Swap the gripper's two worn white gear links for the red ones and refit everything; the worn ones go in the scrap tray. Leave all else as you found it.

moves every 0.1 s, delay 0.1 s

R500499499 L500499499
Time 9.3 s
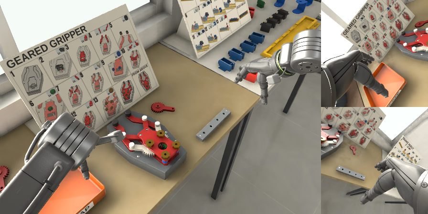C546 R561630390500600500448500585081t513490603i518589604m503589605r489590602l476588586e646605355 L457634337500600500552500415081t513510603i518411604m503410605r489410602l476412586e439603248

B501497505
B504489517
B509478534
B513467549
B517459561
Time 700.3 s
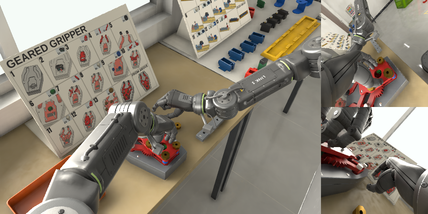C546 R501664398439578515425437520016t512520605i512559606m505536562r492533555l482533550e612618411 L504658365500600500433500425035t513485604i520437605m505437605r492467555l482467550e471597279

hold
Lt500499500
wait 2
L499506499
Li500499501
L498507500m501498501
L498508500
L499509499t499498501
L500510498i500498501e501500502
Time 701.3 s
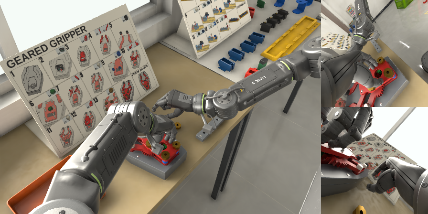C546 R501664398439578515425437520016t512520605i512559606m505536562r492533555l482533550e612618411 L504658365501600500433501425035t513485604i520437605m506437605r492467555l482467550e471598279

L501511498m500498501
L501512498
hold
Lt499499500i500498500m499498501
hold
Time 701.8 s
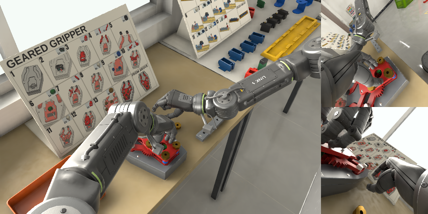C546 R501664398439578515425437520016t512520605i512559606m505536562r492533555l482533550e612618411 L504658365500600500434500425035t512485605i520437605m505437605r492467555l482467550e471597279

Lt499499499
hold
Lm500497501
L500511498
L500509499
L500506499
L500504499
L500502499
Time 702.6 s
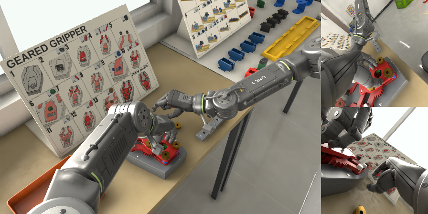C546 R501664399439578515425437520016t512520605i512559606m505536562r492533555l482533550e612618411 L504658365501600500433500425035t513485604i520437605m505437605r492467555l482467550e471597279

L500500499t499499501m500497502
L500497499
L500495499
L500494499i500501500
Lt501501500m500499500
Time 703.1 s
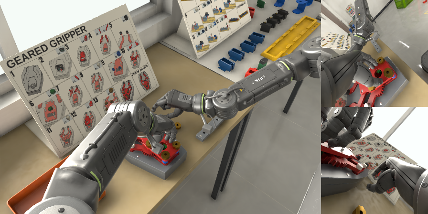C546 R501664399439578515425437520016t512520605i512559606m505536562r492533555l482533550e612618411 L503657365500600499433500425036t512484605i520436606m505435607r492467555l482467550e471596279

Lm500502499
hold
Lm500502499
hold
R501499499 L501498499
R505493499500500499500 L501493499
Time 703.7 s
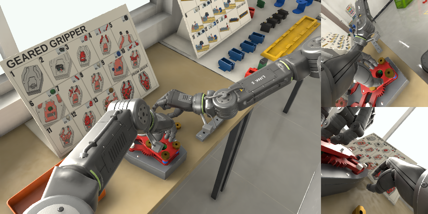C546 R501664399439578515425437520016t512520605i512559606m505536562r492533555l482533550e613618411 L504656365500600499433500426036t513485605i520437606m505437605r492467555l482467550e471596279

R509487499499501498500 L499487499
R513485498494506491500 L489484499501498496500
R516487496488512483500 L478484499501496492500
R516491494484517476500e488469506 L465489500501494487500
R516495492483520471500e479469506 L458494500501493484500
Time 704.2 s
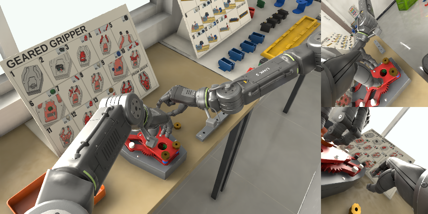C546 R506660398451587512420451534016t512520605i512559606m505536562r492533555l482533550e614611412 L498651365507600500436505423036t513485605i520437606m505437605r492467555l482467550e470597276

R516497492484521469500e473473505 L453498501501493483500
R516498492486521468500e469477504 L453500501501493483500
R515497492488520470500 L457500500501493485500
R513497493491518474500 L465500500500494487500
R509497494495512482500 L477500499500496492500
